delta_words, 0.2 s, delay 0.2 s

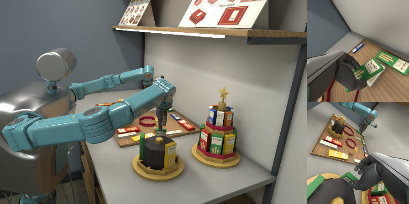R 48 410 897, 1 100 2, 15 -2 99, 34, tips 15 22 125, 22 71 126, 3 71 126. L -5 469 1465, 17 98 -6, 30 -11 -95, 40, tips 15 -19 124, 21 -74 125, 4 -74 125. Base. Camera 568, 1 32 95, 100 -3 0

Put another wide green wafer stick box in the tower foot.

R left 3 up 26 near 2 tipaway 2 ccw 1 tipleft 1 open 2t500500500i500501500m501502500 L right 18 up 33 near 93 tipnear 5 cw 17 tipright 3 close 15t500490498i500506499m500504499 B500500500
